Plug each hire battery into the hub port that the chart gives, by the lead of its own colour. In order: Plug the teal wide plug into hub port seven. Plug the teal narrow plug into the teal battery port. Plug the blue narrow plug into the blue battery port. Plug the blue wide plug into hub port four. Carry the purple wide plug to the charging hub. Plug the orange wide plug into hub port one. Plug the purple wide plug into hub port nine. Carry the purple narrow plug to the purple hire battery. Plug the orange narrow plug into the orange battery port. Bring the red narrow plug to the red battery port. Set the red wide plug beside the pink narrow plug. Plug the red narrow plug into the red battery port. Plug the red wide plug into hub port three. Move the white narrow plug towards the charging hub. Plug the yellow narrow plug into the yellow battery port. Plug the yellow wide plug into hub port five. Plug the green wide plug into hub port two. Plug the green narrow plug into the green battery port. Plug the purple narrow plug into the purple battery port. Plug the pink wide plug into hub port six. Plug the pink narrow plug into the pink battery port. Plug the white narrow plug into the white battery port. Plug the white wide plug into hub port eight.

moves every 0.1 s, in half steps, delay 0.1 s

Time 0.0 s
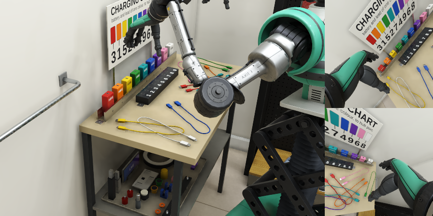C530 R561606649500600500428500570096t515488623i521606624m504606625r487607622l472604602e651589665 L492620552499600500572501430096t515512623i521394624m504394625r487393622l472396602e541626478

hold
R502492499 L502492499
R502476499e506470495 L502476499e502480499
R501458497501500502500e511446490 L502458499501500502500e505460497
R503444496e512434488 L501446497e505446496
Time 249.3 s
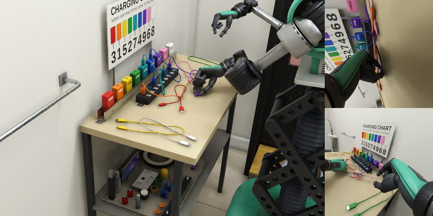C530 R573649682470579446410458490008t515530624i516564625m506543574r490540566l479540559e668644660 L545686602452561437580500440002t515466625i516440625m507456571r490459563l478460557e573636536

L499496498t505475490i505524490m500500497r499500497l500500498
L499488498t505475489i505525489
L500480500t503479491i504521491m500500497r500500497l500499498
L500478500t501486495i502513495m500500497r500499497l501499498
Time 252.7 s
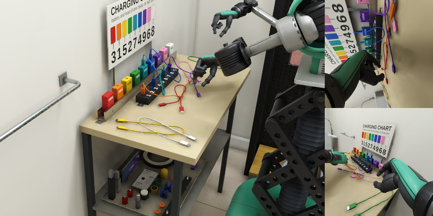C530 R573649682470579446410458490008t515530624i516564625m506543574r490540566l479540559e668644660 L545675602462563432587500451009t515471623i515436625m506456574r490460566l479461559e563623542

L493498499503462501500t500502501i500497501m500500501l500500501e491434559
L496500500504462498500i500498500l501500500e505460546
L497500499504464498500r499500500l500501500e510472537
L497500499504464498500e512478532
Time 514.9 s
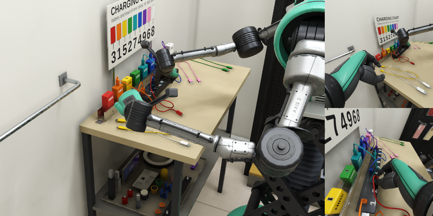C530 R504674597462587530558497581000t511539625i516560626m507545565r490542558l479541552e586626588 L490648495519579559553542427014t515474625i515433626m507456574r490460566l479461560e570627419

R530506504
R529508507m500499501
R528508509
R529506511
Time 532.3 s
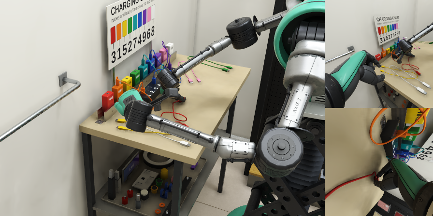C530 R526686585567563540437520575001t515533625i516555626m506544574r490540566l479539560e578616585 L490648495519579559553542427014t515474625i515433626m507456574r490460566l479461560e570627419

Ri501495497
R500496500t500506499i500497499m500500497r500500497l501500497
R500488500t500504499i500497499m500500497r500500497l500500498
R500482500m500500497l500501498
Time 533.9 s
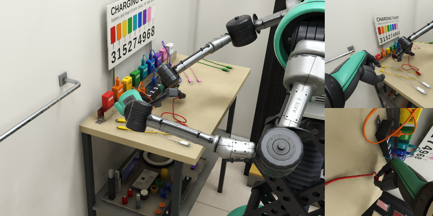C530 R527682585566563541436519574000t516535624i516556626m506544568r490541560l479540555e578614588 L490648495519579559553542427014t515474625i515433626m507456574r490460566l479461560e570627419

R523464518513486514500t500506499r500501499e512482558
R528456523514486516500t500507498m500500499e510466563
R530456524513484514500t500508498i501492498m500500498r500501498l500501499e504448559
R536458528510484509500t500509497i501491497m500500497l500501498e505444557
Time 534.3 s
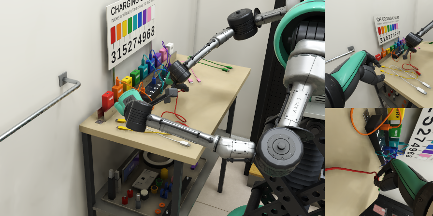C530 R530676588558564550429509570000t516535624i516555625m506544567r490542559l478540554e581610599 L490648495519579559553542427014t515474625i515433626m507456574r490460566l479461560e570627419

R539458533506482504500t501510497i502489496r499501498e515446559
R542460536503482501500t501512497i502488496m500501498r499501498l500501498e520440559
R545462537502482499500t501513496m500501498e520430555
R545466537499484498500e524434549
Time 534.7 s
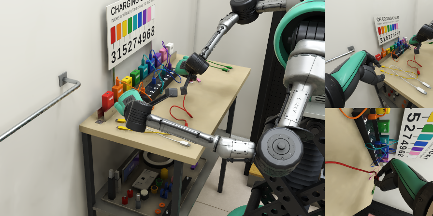C530 R538666596545564562419499559000t516536624i516555626m507544564r490543557l478541552e584598612 L490648494519579559553542427014t515474625i515433626m507456574r490460566l479461560e570627419

R543472538499484498500i502487495e532448547
R543490538499486498500t501510497i502489496
R544508540500488500500t500506498i501493497
R544524540500490500500t500505498i501495498m500499501r500500501l501499501
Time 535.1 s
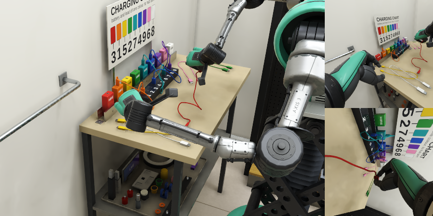C530 R547661604537564567413500549000t516536624i516555626m507545563r489543556l478542551e590587623 L490648494519579559553542427014t515474625i515433626m507456574r490460566l479461560e570627419

R544532540502492499500m500499502r500499501
R543536538501494497500r500499502l501499502
R540536537500494500500m500500502
R535536535500496500500
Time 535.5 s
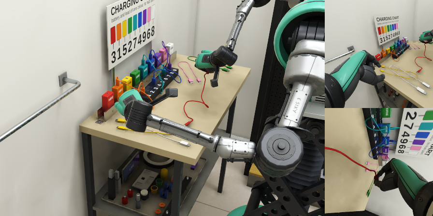C530 R555666611533564569410500544000t516536624i516556626m507544564r490542557l478541552e598588630 L490648495519579559553542427014t515474625i515433626m507456574r490460566l479461560e570627419

R531532535500498500500
R523528533500498500500
R521528532
R520528531e530518513
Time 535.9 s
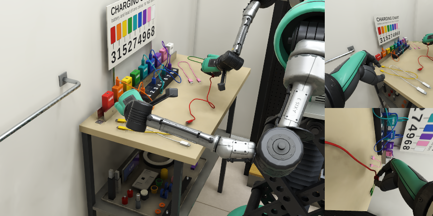C530 R563674620532564570409500541000t516536624i516556626m507544566r490542559l478541553e605590634 L490648495519579559553542427014t515474625i515433626m507456574r490460566l479461560e570627419

R521528528e538526516
R519526529e541528515
R518524527e538526512
R513518520e530518509
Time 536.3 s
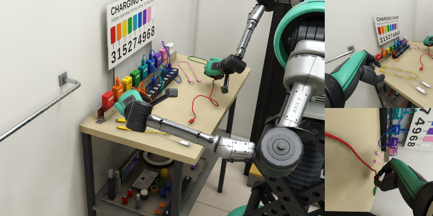C530 R567680626532564570409500541000t516536624i516556626m507544566r490542559l478541553e612594637 L490648495519579559553542427014t515474625i515433626m507456574r490460566l479461560e570627419

R507512512e519514505
R502504505
R501502502
hold
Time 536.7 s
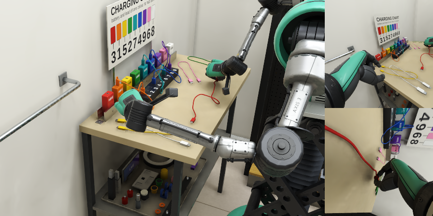C530 R569683629531564570409500541000t516536624i516556626m507544566r490542559l478541553e617597638 L490648495519579559553542427014t515474625i515433626m507456574r490460566l479461560e570627419

hold
hold
hold
hold
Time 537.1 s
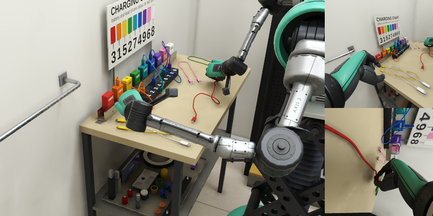C530 R569683629531564570409500541000t516536624i516556626m507544566r490542559l478541553e617597638 L490648495519579559553542427014t515474625i515433626m507456574r490460566l479461560e570627419

hold
hold
hold
hold
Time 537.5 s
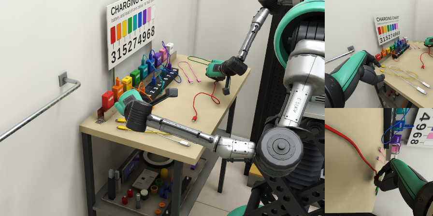C530 R569683629531564570409500541000t516536624i516556626m507544566r490542559l478541553e617597638 L490648495519579559553542427014t515474625i515433626m507456574r490460566l479461560e570627419

hold
hold
hold
hold
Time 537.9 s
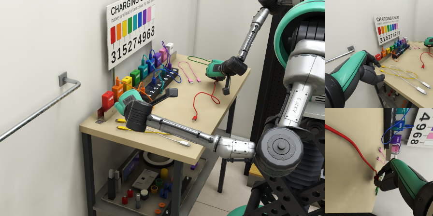C530 R569683629531564570409500541000t516536624i516556626m507544566r490542559l478541553e617597638 L490648495519579559553542427014t515474625i515433626m507456574r490460566l479461560e570627419

hold
hold
hold
R500504500
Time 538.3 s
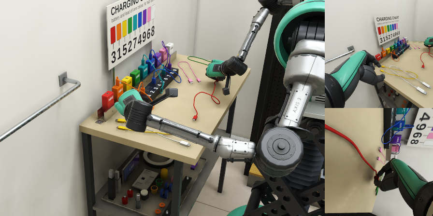C530 R569683629531564570409500541000t516536624i516556626m507544566r490542559l478541553e617597638 L490648495519579559553542427014t515474625i515433626m507456574r490460566l479461560e570627419

R500510500e506514499
R500514500e508520499
R501512502t501505499m500500501e508518499
R501508502
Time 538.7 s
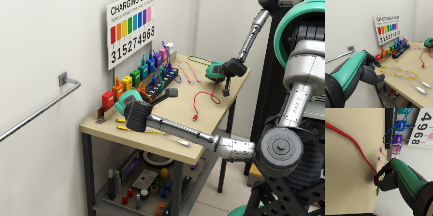C530 R569685629531564570409500541000t516536624i516556626m507544566r490542559l478541553e617600638 L490648495519579559553542427014t515474625i515433626m507456574r490460566l479461560e570627419

hold
hold
Rr500500501l500500501
Rt500504499i500496499
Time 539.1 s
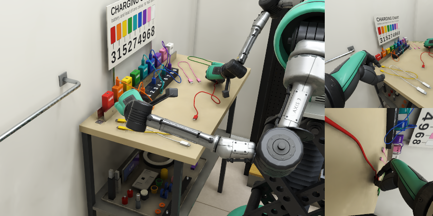C530 R569686629531564570409500541000t516536624i516556626m507544567r490542559l478541553e618601638 L490648495519579559553542427014t515474625i515433626m507456574r490460566l479461560e570627419

Rt500501500i500499500r500499500l501500500
Rt500499500i500501500r500500499l500500499
Rt500499500
Rt500498500i500502500
